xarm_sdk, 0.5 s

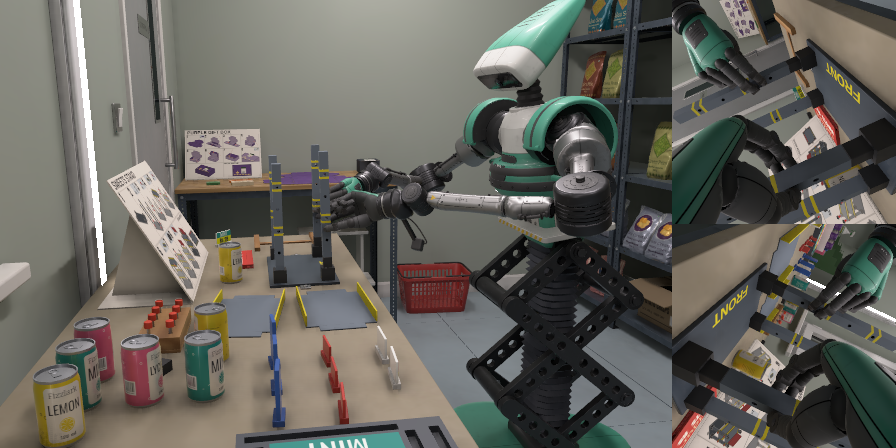R 595 -69 949, 95 -1 -31, 0 100 -2, 15, tips 15 32 124, 24 62 125, 6 61 125, -10 43 56, -22 42 51. L 595 140 951, 95 -2 -31, 1 100 -1, 15, tips 15 -31 124, 24 -61 125, 6 -61 126, -10 -43 56, -22 -41 51. Base. Camera 755 1452 1229, -13 -97 -20, -99 14 -2
right.set_servo_cartesian([594.7, -68.7, 948.8, -175.6, 71.7, -176.0])
right.set_gripper_position(130)
right.move_thumb(14.9, 31.9, 124.4)
right.move_index(23.8, 61.7, 124.9)
right.move_middle(5.7, 61.4, 124.6)
right.move_ring(-9.9, 43.1, 55.8)
right.move_little(-21.7, 41.6, 51.2)
left.set_servo_cartesian([594.6, 139.9, 951.0, -178.1, 72.2, -179.0])
left.set_gripper_position(130)
left.move_thumb(14.8, -31.5, 124.0)
left.move_index(23.8, -61.2, 124.9)
left.move_middle(6.3, -61.2, 125.5)
left.move_ring(-10.1, -43.1, 55.7)
left.move_little(-21.9, -41.5, 50.8)
base.move(0.0, 0.0, 0.0)

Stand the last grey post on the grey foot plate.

right.set_servo_cartesian([594.8, -68.9, 927.8, -176.2, 71.5, -177.0])
right.set_gripper_position(0)
right.move_thumb(15.4, 41.9, 121.4)
right.move_index(23.3, 56.2, 122.9)
right.move_middle(5.7, 56.4, 122.6)
right.move_ring(-10.1, 43.3, 55.6)
right.move_little(-21.0, 40.8, 51.9)
left.set_servo_cartesian([594.2, 140.5, 930.0, -178.1, 72.9, -179.0])
left.set_gripper_position(3)
left.move_thumb(15.3, -41.5, 121.0)
left.move_index(23.4, -57.2, 123.9)
left.move_middle(5.8, -55.6, 123.0)
left.move_ring(-10.2, -43.3, 55.6)
left.move_little(-21.3, -41.0, 51.2)
